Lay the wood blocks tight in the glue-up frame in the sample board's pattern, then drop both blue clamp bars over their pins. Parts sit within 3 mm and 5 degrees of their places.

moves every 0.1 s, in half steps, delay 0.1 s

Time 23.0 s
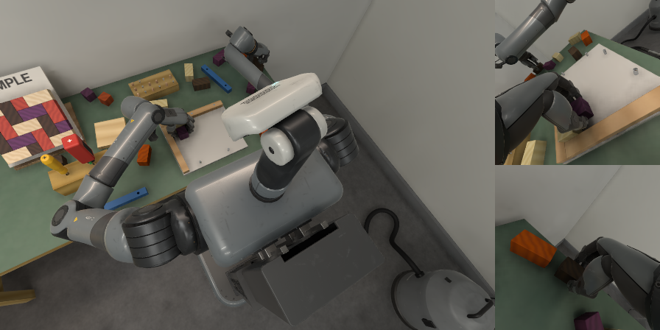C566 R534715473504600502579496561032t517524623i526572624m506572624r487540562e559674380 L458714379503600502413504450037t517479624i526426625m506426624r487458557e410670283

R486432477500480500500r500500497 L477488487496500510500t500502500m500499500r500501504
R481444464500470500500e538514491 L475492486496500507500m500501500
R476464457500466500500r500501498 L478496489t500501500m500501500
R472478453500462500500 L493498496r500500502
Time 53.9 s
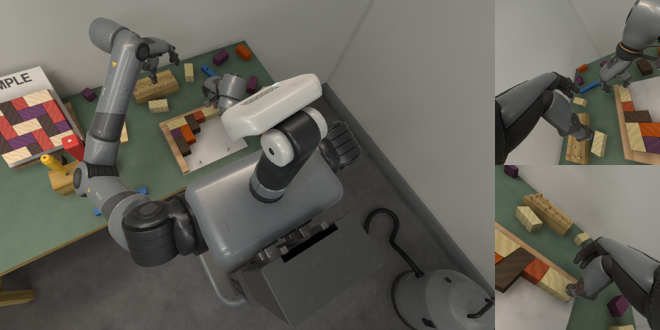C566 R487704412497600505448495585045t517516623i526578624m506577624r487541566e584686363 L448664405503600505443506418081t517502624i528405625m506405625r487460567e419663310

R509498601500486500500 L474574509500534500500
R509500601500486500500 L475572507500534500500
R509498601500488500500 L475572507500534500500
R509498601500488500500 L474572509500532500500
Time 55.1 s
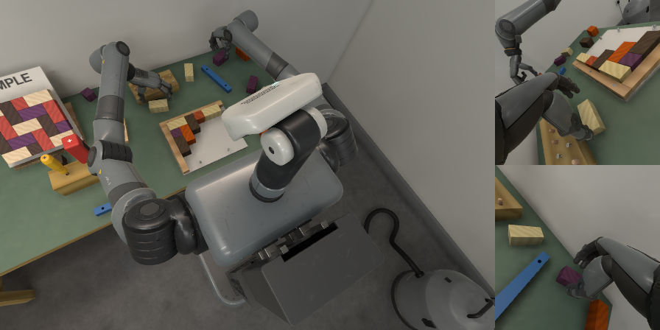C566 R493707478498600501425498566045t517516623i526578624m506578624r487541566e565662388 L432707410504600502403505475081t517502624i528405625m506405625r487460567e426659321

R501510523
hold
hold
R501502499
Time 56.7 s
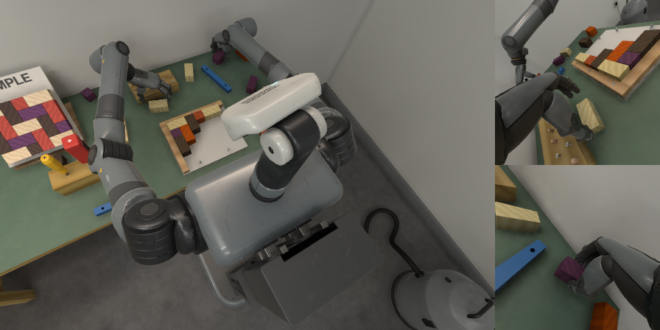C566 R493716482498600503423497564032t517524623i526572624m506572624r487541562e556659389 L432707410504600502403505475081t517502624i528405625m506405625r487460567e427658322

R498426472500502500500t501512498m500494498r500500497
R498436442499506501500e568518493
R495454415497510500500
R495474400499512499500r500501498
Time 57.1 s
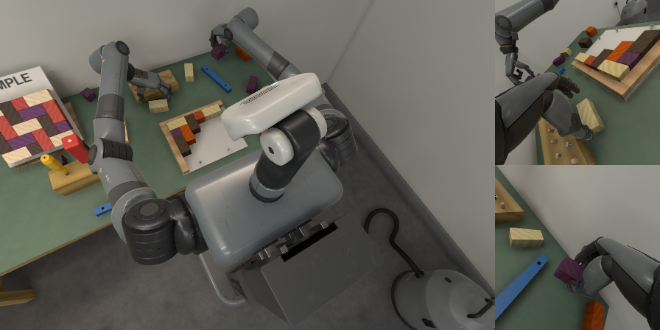C566 R493702473498600503425497566031t517523624i526571625m506571624r487541559e567661388 L432707410505600502403505475081t517502624i528405625m506405625r487460567e427658322

R495486397500512500500
R494496396499510501500
R492498394497510500500r500501499
R493500397499510499500
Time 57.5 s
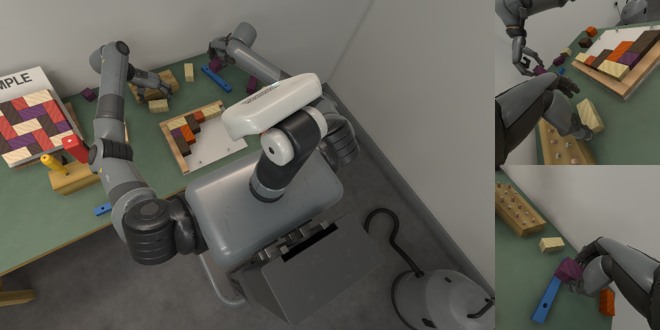C566 R492699450498600503431496573031t517523624i526571625m506571624r487542558e580670381 L432707410505600502403505475081t517502624i528405625m506405625r487460567e427658322

R492502394499510499500
R492502394497510500500
R493502397497510500500
R494502396499510499500
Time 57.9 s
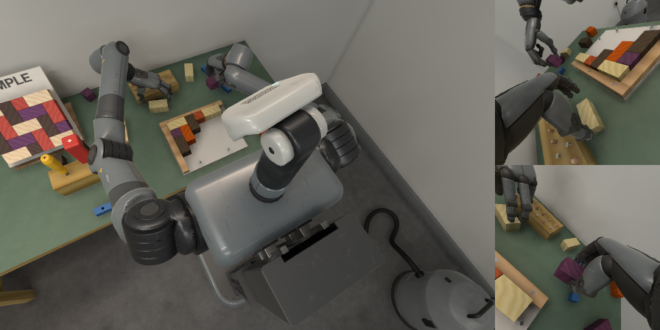C566 R490699427498600503438496578031t517523624i526571625m506571624r486543557e585677374 L432707410505600502403505475081t517502624i528405625m506405625r487460567e427658322

R494502396499512499500
R493502397499512499500
R492502394500510500500
R493506397500510500500
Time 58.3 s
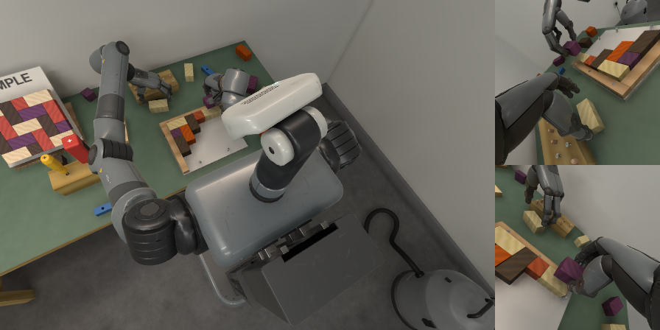C566 R489699404499600504445496583031t517523624i526571625m506571624r486543557e586683366 L432707410504600502403505475081t517502624i528405625m506405625r487460567e427658322

R494512404499510499500e489520477
R494514425499508499500
R496516451499504499500
R499510475
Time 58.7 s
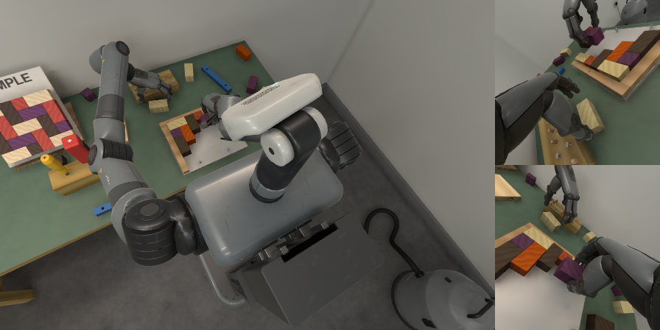C566 R488701386499600504451496587031t517523624i526571625m506571624r486543557e584688361 L432707410504600502403505475081t517502624i528405625m506405625r487460567e427658322

hold
R500500500
hold
hold
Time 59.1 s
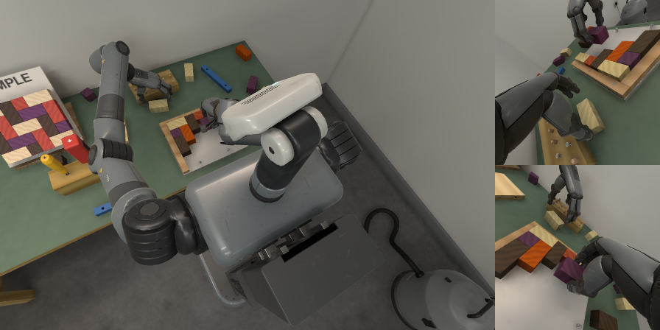C566 R488702384499600503451497587031t517523624i526571625m506571624r486543557e584689359 L432707410504600502403505475081t517502624i528405625m506405625r487460567e427658322

R500514500499500501500
R501530501
R503544500497498500500
R501552501t501509498i500496499m500496499
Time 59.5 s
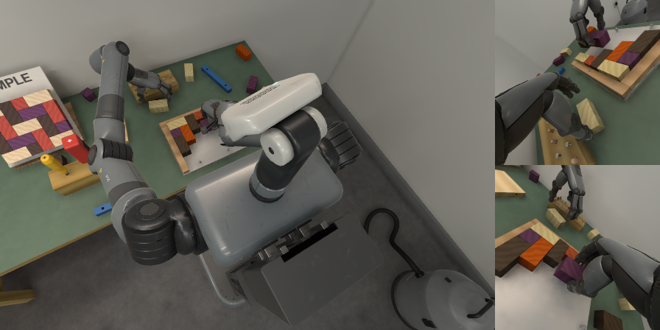C566 R488707384499600502451497587031t517523624i526571625m506571624r486543557e585689358 L432707410504600502403505475081t517502624i528405625m506405625r487460567e427658322

R500542500500500500500t500503500i500499500m500499500
R500528497t500499500i500501500m500501500
R499514499t500499500i500501500m500501500
Rt500498500i500502500m500502500
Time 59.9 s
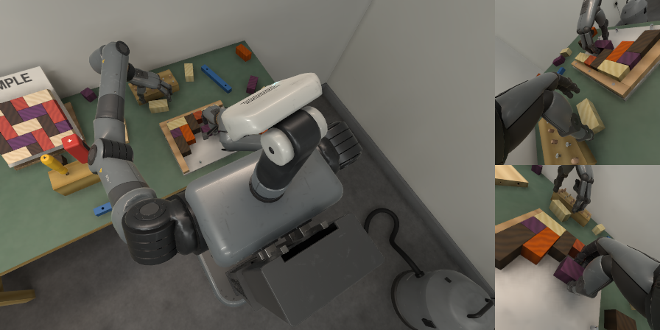C566 R488715384499600502450498587034t517522624i526572625m506572625r486543557e588690355 L432707410504600502403505475081t517502624i528405625m506405625r487460567e427658322

Rt500498500i500503500m500502500
R500498500501500501500t500497500i500503500m500503500
R501494499510502506500i500501500m500502500r500499503
R503492497522502511500r500499505 L500502500
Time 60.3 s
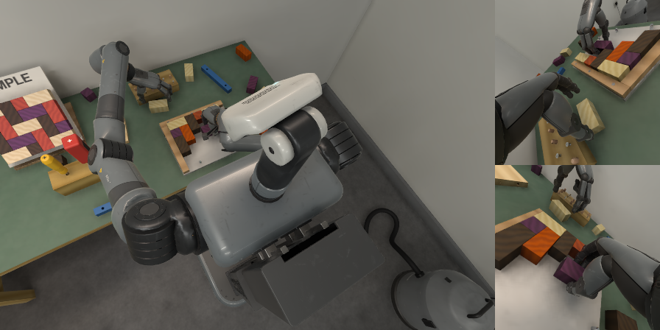C566 R487715384498600503451496587039t516519624i526575625m506575625r486543557e588690355 L432707410504600502403505475081t517502624i528405625m506405625r487460567e427658322

R505490497526502515500r500499505e531494490 L500520500500500503500
R503488500528502517500r500499505e529492491 L500538500500502503500t500498500i500502500m500502500
R495490509526502515500r500499505 L500544500t500492500i499508500m500508500
R487492518525500514500 L500540500t500494500i500503500m500503500
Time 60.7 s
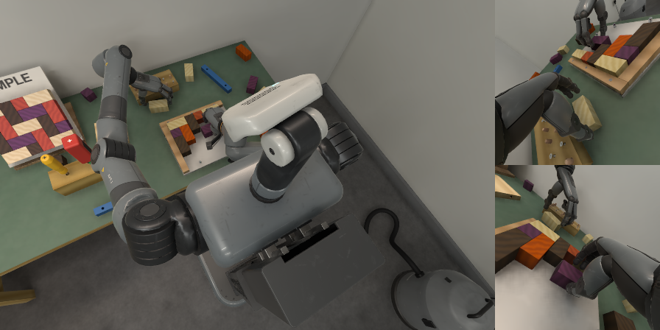C566 R487712384487596523454473584041t516518624i526575625m506575625r487541563e594689353 L431713410503600502403504476078t517501624i528406625m506406625r487460567e428658323

R482496524515500508500 L500524500t500496500i500501500m500502500r500500499
R482500527 Lt500492500i500503500m500504499r500500497
R483500522501500501500 Lt500487500i500506500m500507499
R488498516 L500498500r500500497
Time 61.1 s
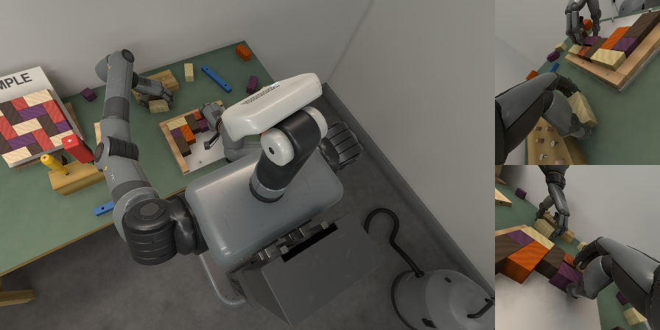C566 R484711390482593532456463582041t516518624i526575625m506575625r487540566e593689353 L432717410503600502403504476069t517495624i528410625m506410624r487460565e430659324

R497498503 L500482500t501487500i499508500m500508500r500500497
R504494493 L501462499t501487500r500500497
R506480490 L510440495500498500500r500500497
R508466497499502499500t500498500i500503500m500503500 L521428489500496500500r500500497
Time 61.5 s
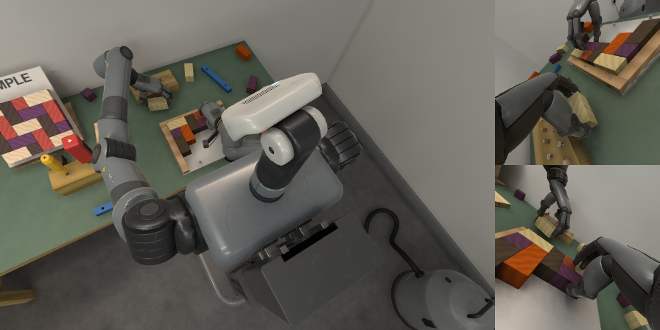C566 R483710390482593532456463581041t516517624i526575625m506575625r487540566e592689354 L432711410503600502403504476067t517495624i527411625m506411625r487460561e429659323

R526464525494510498500t500492500i501509500m500508500e504492514 L545436476500492500500
R546472554491520495500t500487500i501514500m500513500e508488515 L570454463500490500500r500499498
R558486573488528495500t500483500i502516500m500516500e510490509 L583472458499488499500
R563494580487530497500i501512500m500513500e509490508 L588482455499488499500
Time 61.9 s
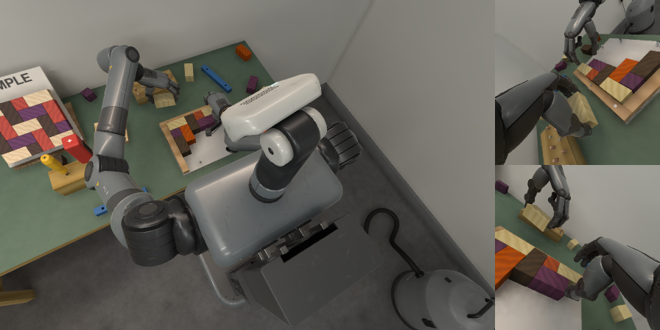C566 R490704398487595529464468588061t516508624i527586625m506586625r487540566e593688356 L443699404502600502405503470067t517495624i527411625m506411625r487459558e424665314

R564498581486532495500e508492509 L589492454499488499500r500499499
R564498584486532495500e501492511 L589496454499488499500
R564498584487532497500e499492513 L588500455500488500500
R564500584487532497500e498492514 L588502455500488500500
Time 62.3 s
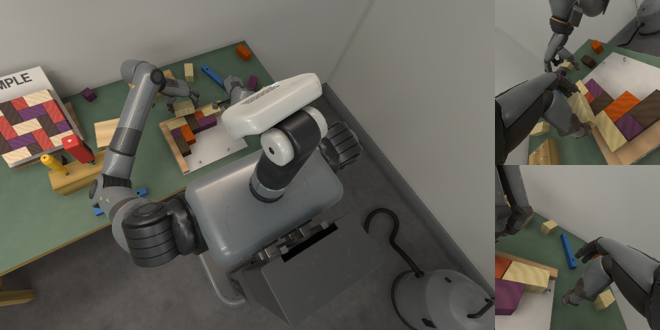C566 R505704416496598520485479597081t516498624i528595625m506596625r487540566e595686358 L463697394502600502408503461067t517495624i527411625m506411625r487458557e424674304

R564500584487532497500e495492517 L588506455499488499500
R564502581487530499500e493490520 L581510460500488497500
R564510581486530501500 L563514468501492499500
R558516576487530502500 L540514479500494500500
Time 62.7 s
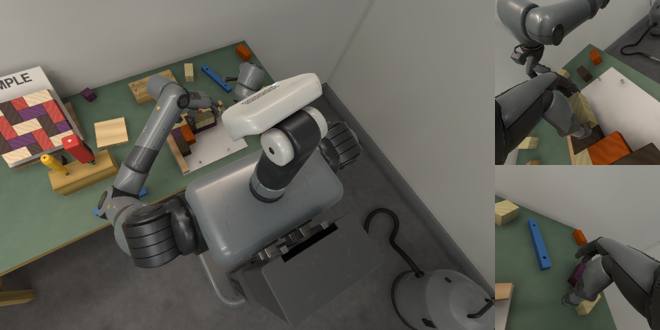C566 R520704434501600510509490599081t516498624i528595625m506596625r487540566e594684361 L481699385503600502412503452067t517495624i527411625m506411625r487458557e428682297

R545520558492524500500 L519508490
R529518539494516500500
R514510518
hold
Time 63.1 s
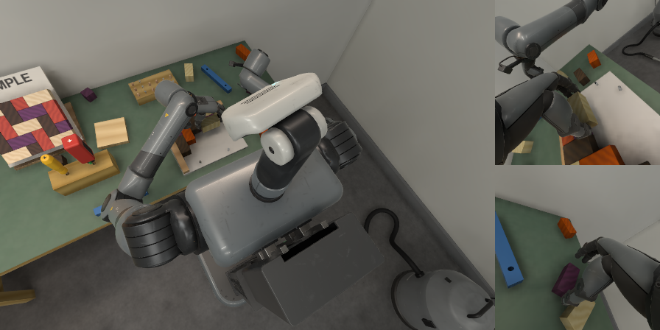C566 R529708445500600502524498597081t516498624i528595625m506596625r487540566e591683364 L485701383502600502413503451067t517495624i527411625m506411625r487458557e430684295

R501498499
hold
R500500500
hold
R500504500 L500502500
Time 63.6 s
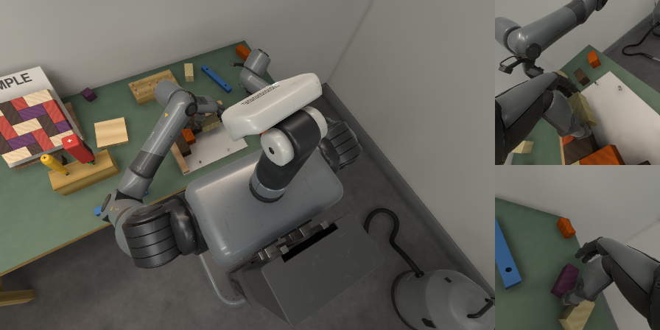C566 R529708445501600503524497597081t516498624i528595625m506596625r487540566e591683364 L485701383503600502413503451067t517495624i527411625m506411625r487458557e430684295

R500520500 L501514499
R500538500501502499500t500502500i500498500m500498500 L503530500501500499500
R500544500t500507500i499492500m500492500 L501546501
R500540500t500511500i499489500m500489500 L500554500t501489500i500505500m500505499r500499499
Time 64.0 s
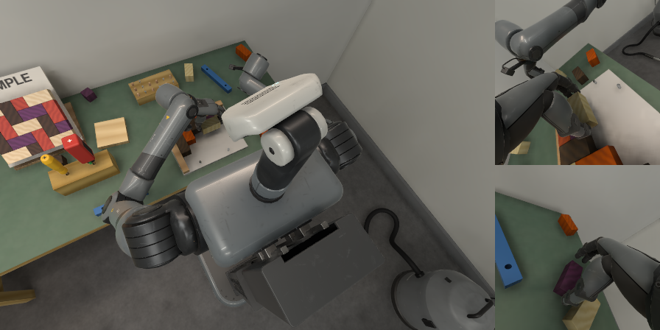C566 R529714446501600503525496597079t516499624i528594625m506595625r487540566e591684363 L485706383503600502413504451067t517495624i527411625m506411625r487458557e431685294

R499524499t500503500i500499500m500499500 L499544499t500496500i500502500m500502500r500500499
Rt501506500i500499500m500499499r500500498e504496501 L499530499t500501500i500499500m500499500r500501500
Rt501512500i500497500m500497499r500500497 L500514500t500501500i500499500m500499500r500501501
R500496500i500494501m500495500 L500504503t500502500i500498500m500498500
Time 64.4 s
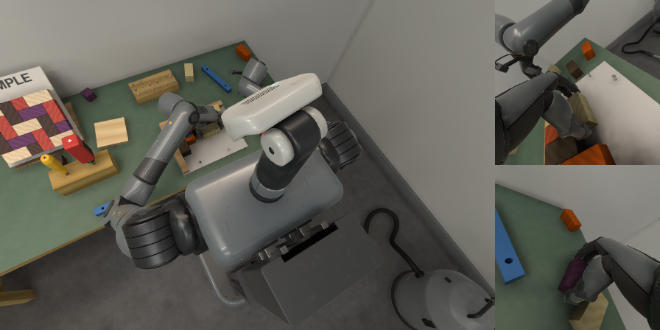C566 R529718445502600503525496597069t517504624i528590625m506590624r487540565e591684362 L485715383503600502413504451070t517497624i528410625m506410625r487458557e432687291

R500478500t501513500i499491500m500492500r500500497 Lt500502500i500497500m500497500
R500458500500498500500m500491500r500500497 L500498500499502501500t500502500
R495440490500490500500 L501492499494500510500r500500502
R490432481500482500500m500493499r500500497 L501486499490498520500t500501500r500501505
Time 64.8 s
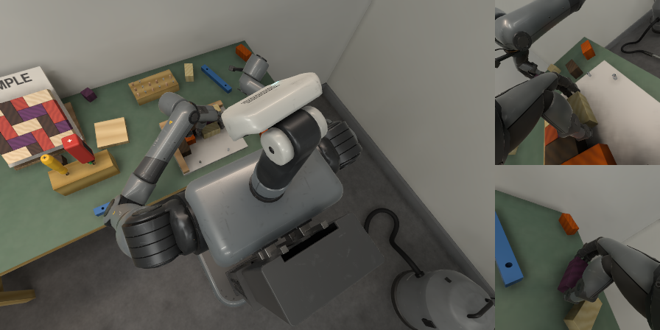C566 R529712445501600503523496597068t517505624i527589625m506589625r487541561e591683363 L485714383502600501413502451075t516499624i528407625m506407625r487458557e432686292

R486446471500474500500t501514500 L496482496486500525500r500501505
R478464464500466500500 L487482491486500525500r500501506
R476478460499464499500i500493500r500501498 L475490486491500516500
R476482460499464499500 L469496483496500507500
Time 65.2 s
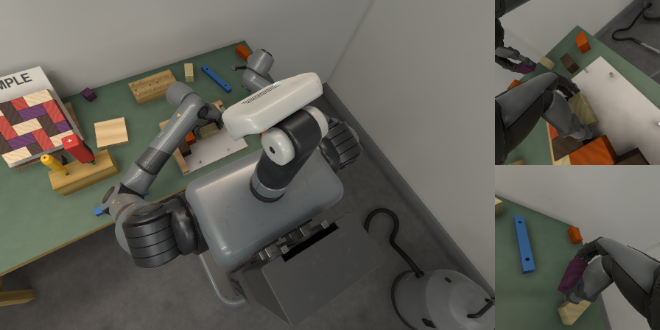C566 R525702439501600504502496600068t517505624i527588625m506589624r487541559e595681363 L483711382484598492414482451076t516499624i528407625m506407625r487460564e431682299

R475486459500464500500e528488493 L472498486
R475488459500462500500r500501499e528488493 L481500491
R476494457500462500500e524492492 L499500499
R476496457499464501500 L507496504
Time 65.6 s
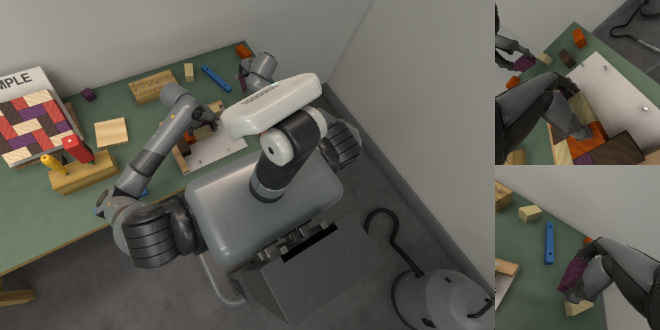C566 R519699429500600504473496596068t517505624i527588625m506589624r487542557e601679362 L478711379483598491415481451077t516500624i528406624m506406625r487460565e428681297

R476498457499464501500 L509478505
R473498458500464500500 L500458503t500497500i500504500m500503500r500500501
R475498456500464500500 L467444501501500493500t500492500i499509500m500508500
R476500457500464500500 L430442497499500486500t500488500i499513500m500512500r500500501
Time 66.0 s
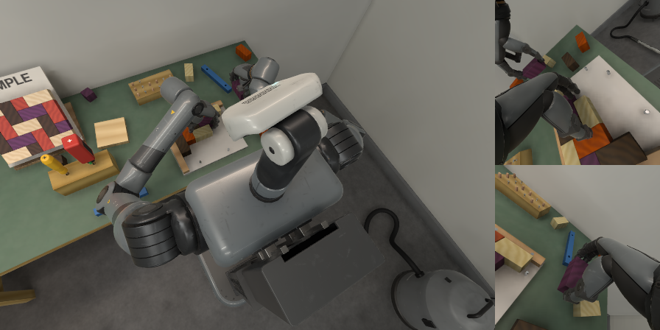C566 R514699420499600503448497585068t517505624i527588625m506589624r487542557e605678360 L478704380483598491415481452073t516498624i528409625m506408625r487460566e428680299

R473500458500462500500 L407450493500500484500t500488500i499512500m500512500
R473498458499464501500 L398462492502502489500t500498500i500501500m500501500
R475498456497464500500 L390478491504502490500t501494500i500503500m500502500r500500499
R475500456499464499500 L390492491504502490500t500498500m500503500r500500501
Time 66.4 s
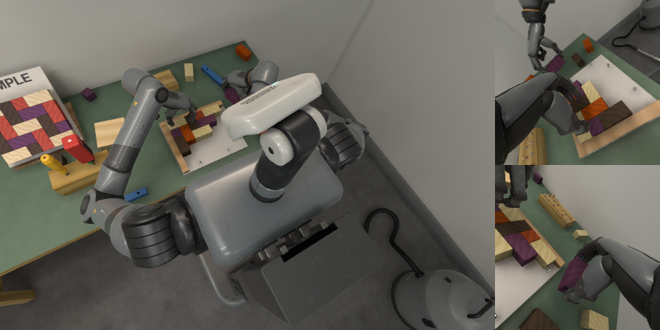C566 R508699410498600503426497567068t517505624i527588625m506589624r487542557e607676360 L458694379493600493413491452053t516488624i527419625m506418625r487460566e421677294

R475498459500464500500 L390500491504502493500t500497500m500505500
R476500457500464500500 L388500491504502496500t500497500i500502500r500500501
R475500456499464501500 L390500491505500497500t500499500
R476498457499462501500 L392498489507500498500t500497500i500502500m500502500r500500499
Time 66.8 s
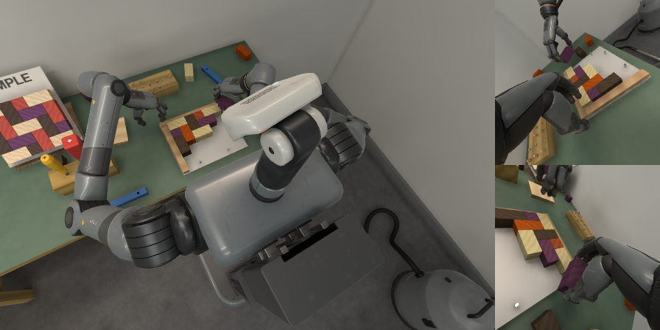C566 R502699401498600502410497544068t517505624i527588625m506589624r487542557e608674362 L433694377499600497412498453045t517484624i526422625m506422625r487460567e415673287

R476498457500462500500 L391494484507502498500t500501500i500501500m500501500
R475500459500464500500 L394492478507502498500t500501500i500499500m500499500
R473500458500464500500 L399492466507502501500t500501500i500499500m500499500
R475500456500464500500 L401492455509502502500
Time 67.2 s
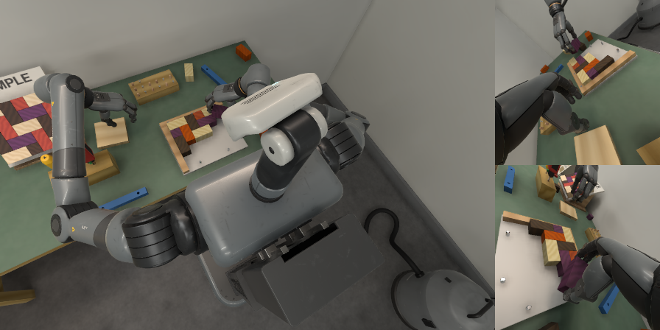C566 R497699391497600501401497516068t517505624i527588625m506589624r487542557e606672365 L409692373501600503411502454044t517484624i526423625m506423625r487460566e410669283

R475498456499464501500 L402498448510500504500
R476498457497464500500 L402504448510500504500
R476502457499464499500 L405512450510502504500
R476504460500464500500 L404518452509502505500
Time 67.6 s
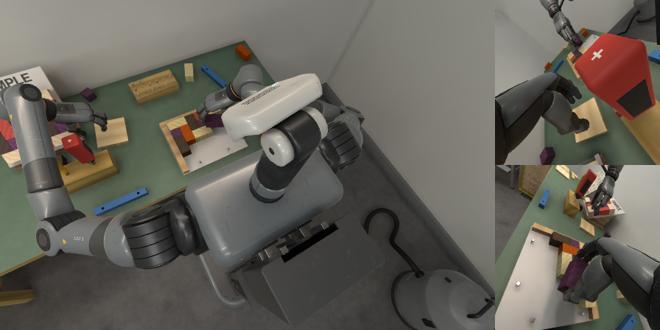C566 R491699382497600500401497488068t517505624i527588625m506589624r487542557e602671369 L387692362499599511411504455045t517484624i526422625m506422625r487460566e407665275

R475506462500464500500 L408530450509500505500
R476508460500464500500 L413540447512500505500
R479512463500466500500 L418548448510502506500
R483512468499472501500t500514500 L421546451510502506500
